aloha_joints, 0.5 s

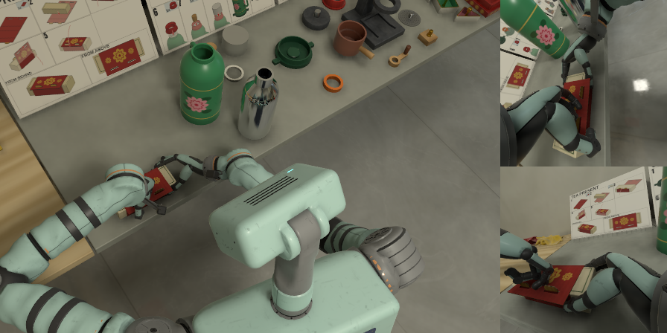R joints 43 13 -23 100 61 -60 65, 551 74 22, -14 86 -50, 98 17 2, 57, tips 13 6 106, 17 75 107, 4 76 106. L joints 75 64 -55 122 96 -91 65, 490 141 43, -20 14 -97, -80 55 25, 25, tips 13 -13 90, 13 -64 90, 5 -37 63. Torso joints 122. Base. Camera -34 240 1150, 42 -30 -86, -41 -91 11
[1.313, 1.116, -0.955, 2.121, 1.668, -1.592, 1.142, 0.31, 0.013, -0.013, 0.090, 0.013, -0.064, 0.090, 0.005, -0.037, 0.063, 0.751, 0.226, -0.410, 1.738, 1.065, -1.043, 1.132, 0.71, 0.013, 0.006, 0.106, 0.017, 0.075, 0.107, 0.004, 0.076, 0.106, 0.122, 0.000, 0.000, 0.000]

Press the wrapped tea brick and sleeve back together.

[1.358, 1.135, -0.952, 2.129, 1.736, -1.621, 1.154, 0.33, 0.013, -0.013, 0.090, 0.012, -0.069, 0.094, 0.005, -0.037, 0.062, 0.750, 0.230, -0.408, 1.743, 1.070, -1.047, 1.134, 0.76, 0.013, 0.003, 0.106, 0.017, 0.077, 0.107, 0.004, 0.078, 0.105, 0.121, 0.000, 0.000, 0.000]
